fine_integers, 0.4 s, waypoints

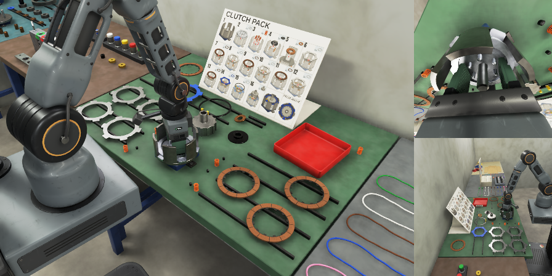R 386 45 50, 0 0 -100, 38 93 0, 57. Base. Camera -58 -631 703, 50 60 -62, 77 -64 -1
38637,4530,4972,6017,30807,32,5720,0,0,0

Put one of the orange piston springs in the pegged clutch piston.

39551,5535,10933,5677,30852,43,2419,-7,0,0
